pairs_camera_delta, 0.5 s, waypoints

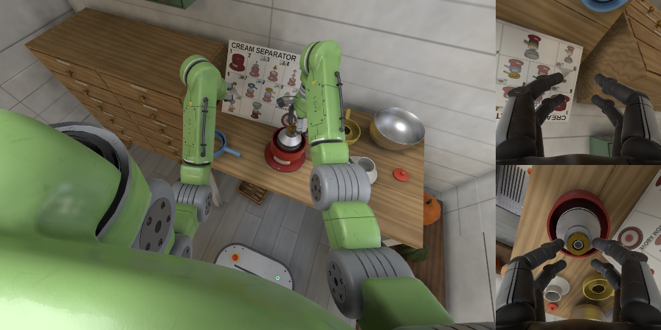R 176 -133 706, 0 49 87, -11 -87 48, 39, tips 18 -27 146, 18 28 146, -18 27 147, -18 -27 146. L -110 -256 722, 0 -19 98, -100 0 0, 43, tips 18 29 146, 18 -29 146, -18 -29 147, -18 29 146. Base. Camera 733, 0 -48 -88

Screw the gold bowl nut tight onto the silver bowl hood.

R: position x=-11 y=-13 z=+7 rotation rx=+0.1 ry=-31.4 rz=-56.8 thumb thumb_x=+0 thumb_y=+0 thumb_z=+0 index index_x=+0 index_y=-1 index_z=+0 middle middle_x=+0 middle_y=+0 middle_z=+0 ring ring_x=+0 ring_y=+0 ring_z=+0 | L: position x=+0 y=+0 z=+0 grip=-1 thumb thumb_x=+0 thumb_y=+0 thumb_z=+0 index index_x=+0 index_y=+0 index_z=+0 middle middle_x=+0 middle_y=+1 middle_z=+0 ring ring_x=+0 ring_y=+0 ring_z=+0 | base forward=+0 left=+0 turn_left=+0.0
